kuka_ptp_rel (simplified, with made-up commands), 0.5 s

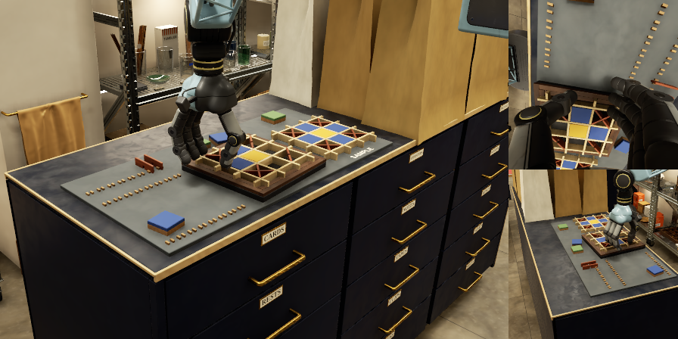R joints -62 91 -62 100 96 62 -48, 665 200 86, 0 0 -100, 99 15 0, 56, tips 0 -41 175, 30 39 179, 0 38 178, -30 39 178. Torso joints 865. Base. Camera -117 997 574, 58 -70 -42, -76 -65 2

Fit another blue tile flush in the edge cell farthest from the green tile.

PTP_REL {A1 -5.60, A2 -2.28, A3 1.84, A4 -0.29, A5 -2.06, A6 -2.72, A7 43.28}
GRIP(56.3)
SET_torso({t1 -4.7})
